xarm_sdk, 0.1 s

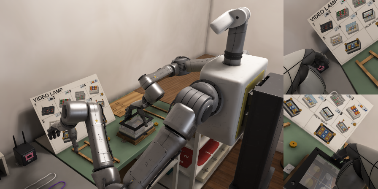R 509 25 80, 1 0 -100, 100 0 1, 104, tips 8 -14 131, 25 116 133, 7 116 133, -12 114 131. L 541 439 162, 0 -1 -100, -100 0 0, 104, tips 7 24 126, 25 -126 126, 7 -126 127, -11 -127 123. Base. Camera -246 914 830, 56 -70 -45, -78 -63 1
right.set_servo_cartesian([508.9, 25.4, 79.6, 179.3, -0.2, 90.1])
right.set_gripper_position(850)
right.move_thumb(8.3, -13.8, 131.0)
right.move_index(25.1, 116.2, 133.2)
right.move_middle(6.7, 115.6, 133.2)
right.move_ring(-11.5, 114.5, 130.9)
left.set_servo_cartesian([541.0, 439.5, 162.0, 180.0, -0.3, -90.0])
left.set_gripper_position(850)
left.move_thumb(7.1, 23.7, 126.4)
left.move_index(24.9, -125.6, 126.1)
left.move_middle(6.5, -126.1, 126.7)
left.move_ring(-11.3, -126.8, 123.2)
base.move(0.0, 0.0, 0.0)

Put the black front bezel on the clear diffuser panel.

right.set_servo_cartesian([509.0, 26.7, 76.7, 179.2, -0.6, 90.1])
right.set_gripper_position(807)
right.move_thumb(6.4, -8.4, 132.0)
right.move_index(24.6, 109.4, 135.4)
right.move_middle(6.4, 114.6, 133.3)
right.move_ring(-11.4, 111.2, 131.7)
left.set_servo_cartesian([540.8, 439.2, 162.1, 180.0, -0.3, -90.0])
left.move_thumb(7.2, 23.1, 126.1)
left.move_middle(6.5, -125.5, 127.0)
left.move_ring(-11.2, -126.4, 123.1)
base.move(0.2, 0.0, 0.0)
